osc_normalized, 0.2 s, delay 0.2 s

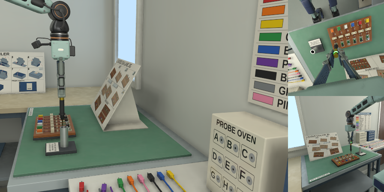R 442 66 180, 0 0 -100, 0 100 0, 16. Base. Camera 396 -974 374, 33 92 -20, 94 -33 3

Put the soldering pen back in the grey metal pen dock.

[0.000, -0.159, 0.185, 0.000, 0.000, 0.000, 1.00, 0.000, 0.000, 0.000]
